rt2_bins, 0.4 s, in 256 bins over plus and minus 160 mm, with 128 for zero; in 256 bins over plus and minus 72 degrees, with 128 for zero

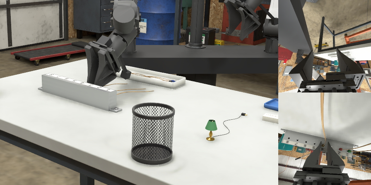R 654 -458 26, 51 -61 -60, 69 71 -13, 20. L 270 68 109, 4 -62 -78, 97 21 -13, 75. Camera 1857 -494 389, -95 13 -30, 13 99 3

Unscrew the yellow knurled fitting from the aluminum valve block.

0 125 127 130 151 106 125 188 128 128 128 128 128 128 0
